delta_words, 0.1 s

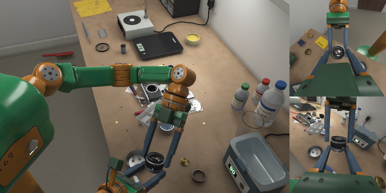R 19 645 325, 59 47 65, 79 -18 -59, 47. L 27 615 346, -32 66 -68, -84 14 52, 58. Camera 783, 0 74 68, 100 0 0

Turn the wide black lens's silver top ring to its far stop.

R right 0 tipaway 0 close 10 L right 0 tipaway 0
